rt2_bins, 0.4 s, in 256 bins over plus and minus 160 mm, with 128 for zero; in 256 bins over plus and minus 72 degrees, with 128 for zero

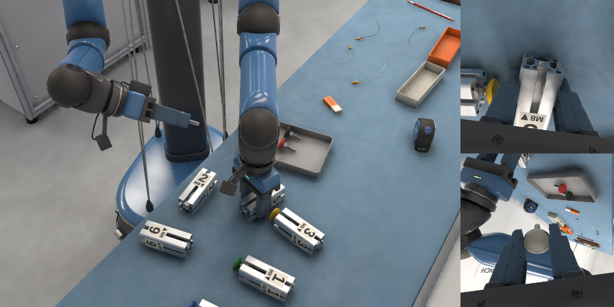R 509 -28 198, -1 87 -50, -80 -31 -52, 29. L 613 111 25, 0 0 -100, -87 -50 0, 40. Camera 1245 -43 870, -68 11 -73, 16 99 0

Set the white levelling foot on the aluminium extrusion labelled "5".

0 128 128 128 128 128 128 255 128 128 151 128 128 128 254
